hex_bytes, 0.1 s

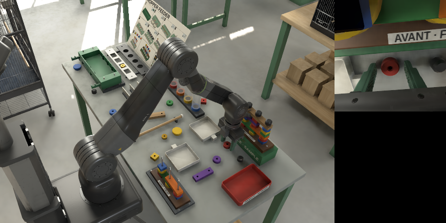R 275 1123 920, 0 100 0, 53 0 -85, 50. Base. Camera 1143, 1 71 70, 100 -1 0

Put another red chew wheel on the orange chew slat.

8017FC8098008008008B1800800800
